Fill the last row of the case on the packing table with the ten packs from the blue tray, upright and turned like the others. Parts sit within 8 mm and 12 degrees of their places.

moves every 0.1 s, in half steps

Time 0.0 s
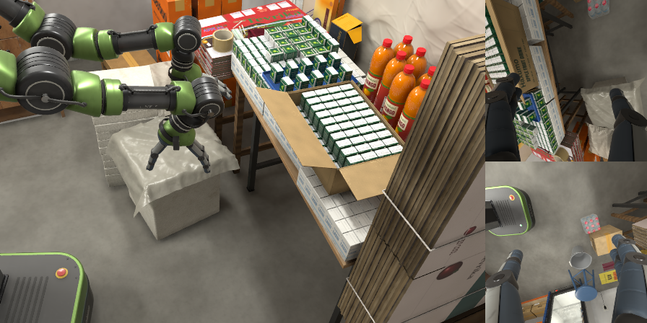C546 R468727463500600500600500506126t500425646i512574647m488574647e408641437 L482726528548588503412548495126t500575645i512426647m488426647e384673522

R492496497 L497498498
R492490497e501488498 L497492498
R492476497e500480500 L497478498e507476500
R491462496e497474498 L498464499e507460500
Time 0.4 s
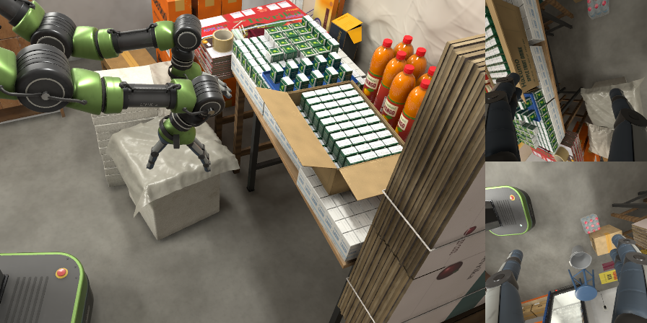C546 R468724463500600500600500506126t500425646i512574647m488574647e408640437 L482724528548588503412548495126t500575645i512426647m488426647e384672522

R491454496e500456500 L498456499e506450502
R489458495e501456498 L496462499e506454502
Re503470499 L496476499
hold
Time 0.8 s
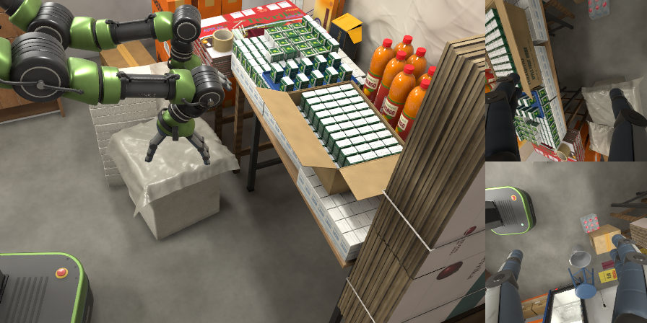C546 R467719463500600500600500506126t500425646i512574647m488574647e408634437 L481718528548588503412548495126t500575645i512426647m488426647e384665522

hold
hold
hold
hold
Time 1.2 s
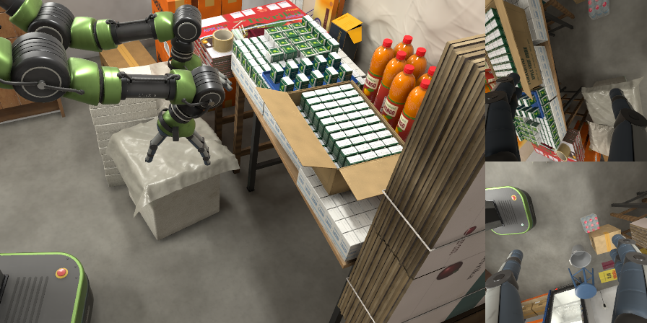C546 R468719463500600500600500506126t500425646i512574647m488574647e408634437 L482718528548588503412548495126t500575645i512426647m488426647e384665522

R512512493505502486500 L484506499t500496500i500504500m500504500
R526536486507504471500 L473516501t500488500i500512500m500512500
R523580467510504463500 L458526501501498498500t500488500i500512500m500512500
R502614451509504465500 L450530502501498496500t500489500i500511500m500511500
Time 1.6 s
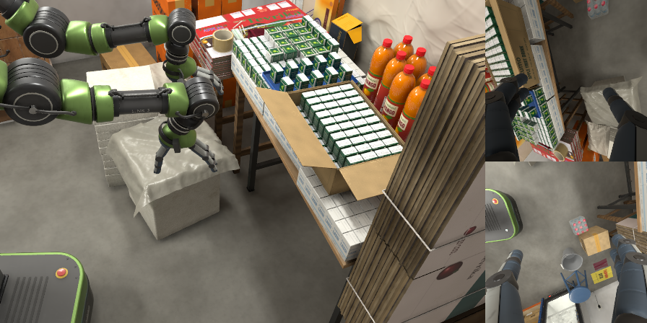C546 R472728460515599504599485503126t500425646i512574647m488574647e402646433 L477722528548588503413548495108t500563646i512438647m488438647e380668522

R474634439504504476500 L443532502t500489500i500511500m500511500
R445636436 L441532501t500489500i500511500m500511500
R421630439 L440530500499500497500t500489500i500511500m500511500
R408624440498500503500 L438528502499498497500t500489500i500511500m500511500
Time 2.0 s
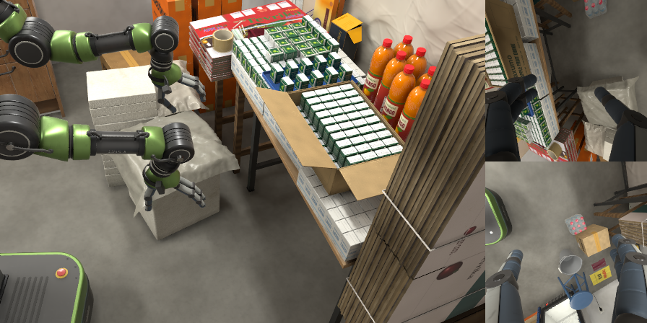C546 R463753449523597505597477502126t500425646i512574647m488574647e390663426 L467728529550587503414550494082t500550646i512451647m488451647e369676522

R398616443495500507500 L437524503t500489500i500511500m500511500
R391610443496500509500 L436522502501498498500t500489500i500511500m500511500
R383606444496500509500 L436520502t500489500i500512500m500512500
R380602445498500511500 L434518501501498498500t500496499i500503499m500503499
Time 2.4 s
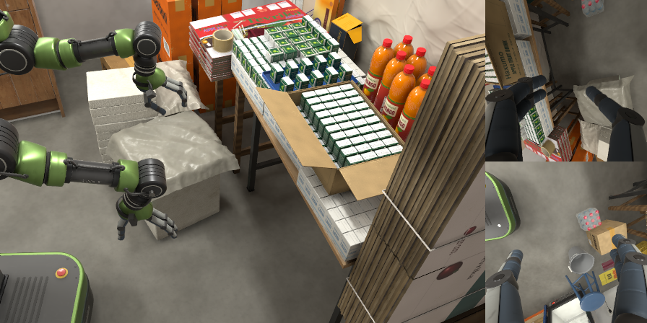C546 R443773439517599502599483502126t500425646i512574647m488574647e378673421 L455732529551586504414551493055t500537646i512464647m488464647e357682521

R376596447498500511500 L434514501499498497500t500488497i500510498m500510498
R373592448498500511500 L432512500t500497500i500502500m500502500
R367586450495500511500 L433510498499500497500t500489498i500509499m500509499
R364582451496500509500 L433508498502500497500t500502501i500499501m500499501
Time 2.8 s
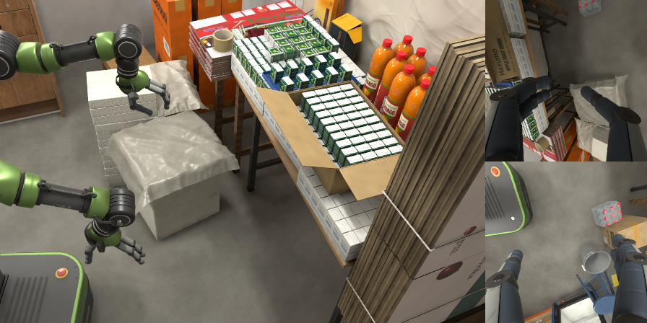C546 R420790429510599500599490503126t500425646i512574647m488574647e365681416 L444734529552585504415552493041t500528644i512471646m488471646e345686521

R360576453498500511500 L433506498502498497500
R359572455499500509500 L432504500
R356566455499500509500 L432500500499498497500
R352562458497498508500 L433498498
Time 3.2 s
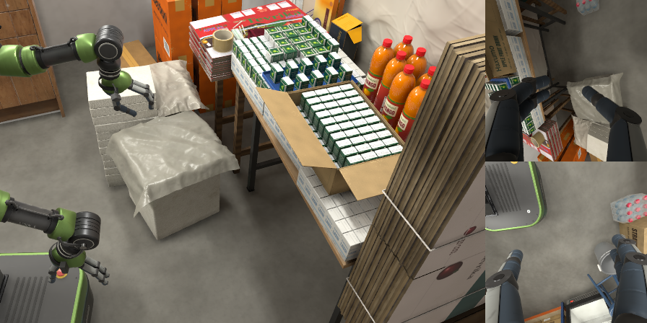C546 R394803421504600500600496503126t500425646i512574647m488574647e350687412 L432735529554584505416554492048t500533645i512468647m488468647e332689520

R348556460498498506500 L433496498
R346552463499498504500 L432494497501498498500
R343544464 L432492497
R341538467501500503500 L432490497499498497500
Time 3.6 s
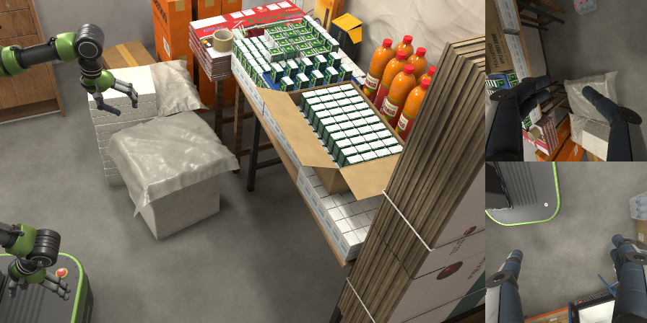C546 R367813414502600499600498504126t500425646i512574647m488574647e332690409 L420734529555584506417555491048t500533645i512468647m488468647e320690519

R339530470501498503500 L435488497499500497500
R337524473 L435486497
R337514476 L436484498501498498500
R339508480502498501500 L436482498501498498500
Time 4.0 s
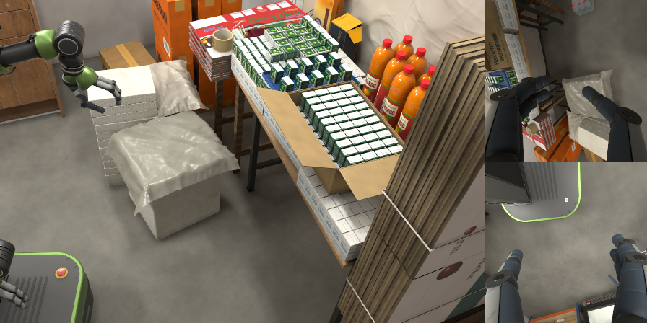C546 R337817409501600500600500505126t500425646i512574647m488574647e311689407 L408731528556583506418556491048t500533645i512468647m488468647e308689517

R366500486 L448484498
R400498490 L461486497
R445498496 L479492498
hold
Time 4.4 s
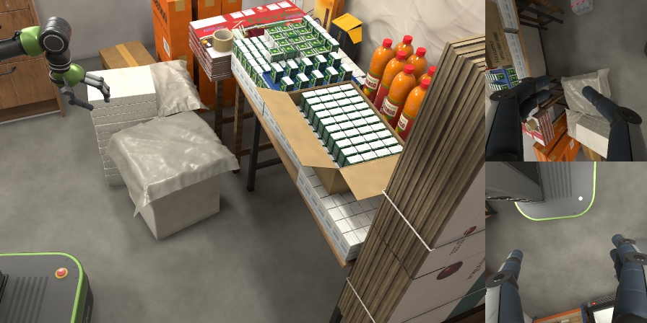C546 R320817408500600500600500505126t500425646i512574647m488574647e297685408 L401729528556582507418557491048t500533645i512468647m488468647e301688516

L500500500500500500500
hold
L500500500
hold
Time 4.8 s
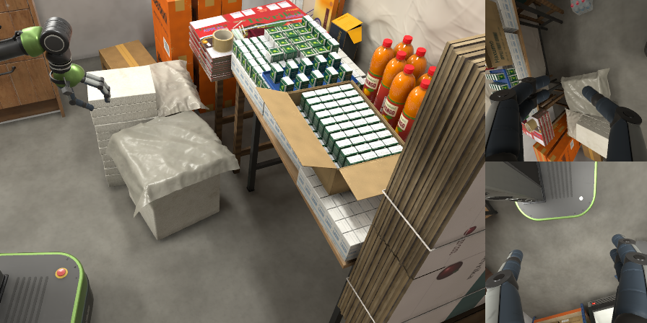C546 R320817408500600500600500506126t500425646i512574647m488574647e297685407 L402729528556582507418557491048t500533645i512468647m488468647e300688516

B503500501
B510500503
B517500505
B524501507
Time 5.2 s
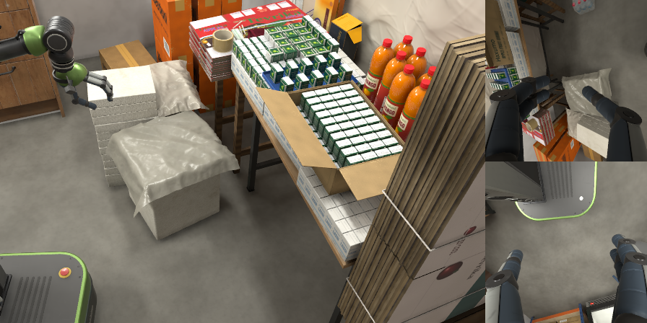C546 R325817408500600500600500507126t500425646i512574647m488574647e301685407 L405729529557582507418557490048t500533645i512468647m488468647e304688516

B531501508
B537501510
B542501512
B548501514
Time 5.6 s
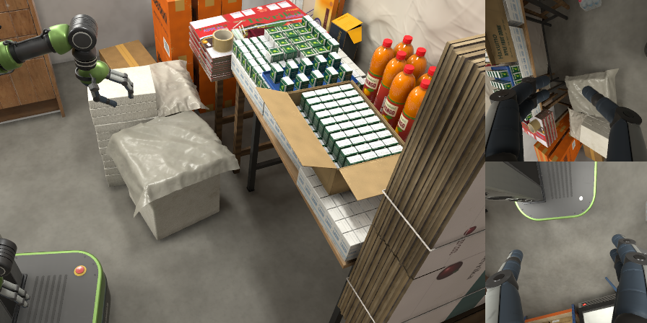C546 R344817411500600500600500510126t500425646i512574647m488574647e318685409 L420729534556582509419557487048t500533645i512468647m488468647e317688518

B552501515
B556502516
B560502517
B563502518
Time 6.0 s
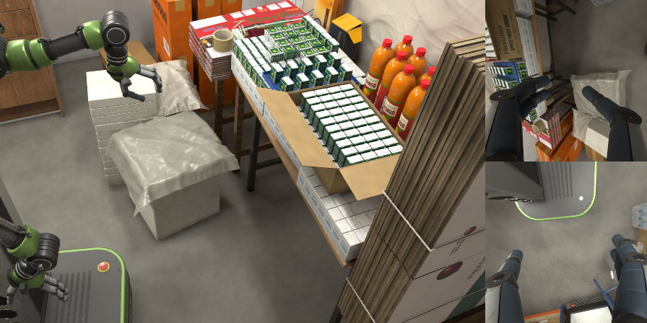C546 R372817415500600500599500515126t500425646i512574647m488574647e345685412 L441729542556582512419557483048t500533645i512468647m488468647e339688521

B565502518
B566502518
B567502519
B567503519
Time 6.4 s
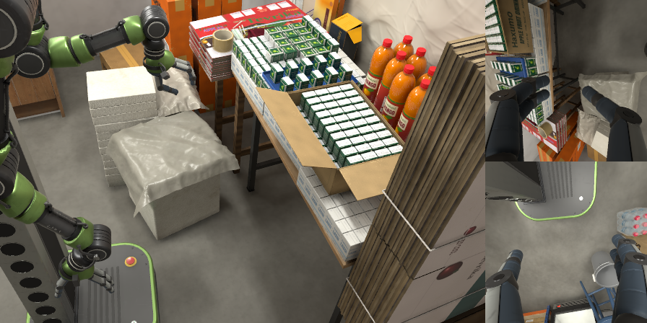C546 R403817422500600500598500520126t500425646i512574647m488574647e377685417 L466729553555582515420557479048t500533645i512468647m488468647e364688526

B566503519
B564502518
B562501518
B560502517
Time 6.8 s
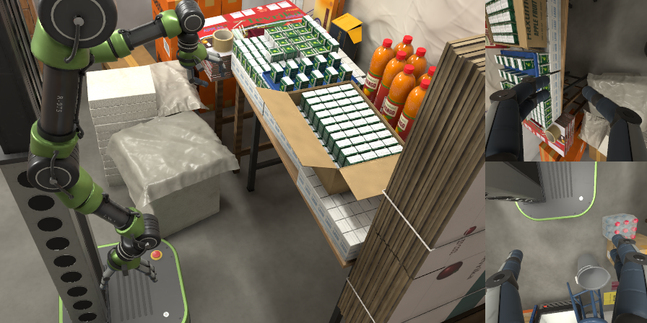C546 R433817431500600500597500526126t500425646i512574647m488574647e407685424 L488729565554582518422557474048t500533645i512468647m488468647e389688532

B556502516
B551501514
B546501513
B541501512
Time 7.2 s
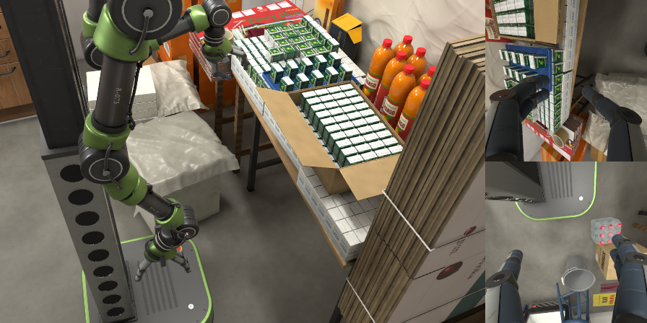C546 R456817438500600500595500530126t500425646i512574647m488574647e431685431 L506729575553582520423557471048t500533645i512468647m488468647e408688538

B535501510
B529501508
B522501506
B515500505
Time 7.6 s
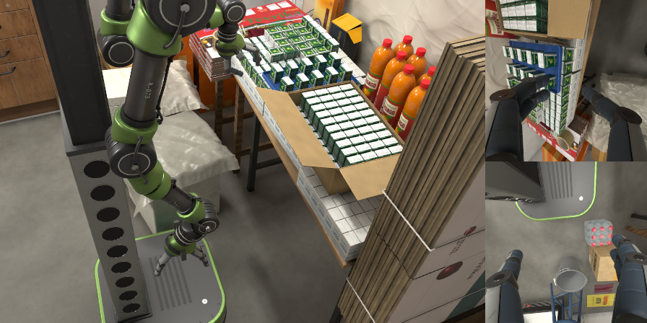C546 R468817443500600500595500532126t500425646i512574647m488574647e445685436 L515729580552583521423557469048t500533645i512468647m488468647e419688542

B508500503
B506500501
B513500499
B526500499
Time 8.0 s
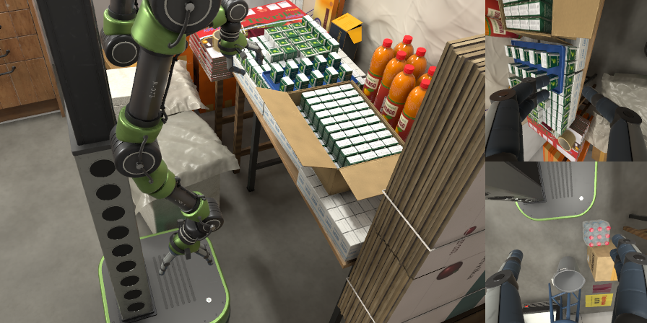C546 R472817444501600500595499532126t500425646i512574647m488574647e449685437 L517728581553582522424557469048t500533645i512468647m488468647e423688543

B539500500
R511500504 B549500501
B552500500
B550500500
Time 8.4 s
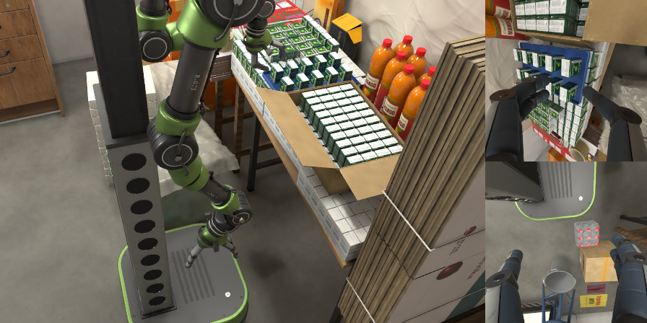C546 R493817451500600500595500532126t500425646i512574647m488574647e468685443 L539730589552583521423556469048t500533645i512468647m488468647e442688549

B542500500
B530500500
B514500500
hold
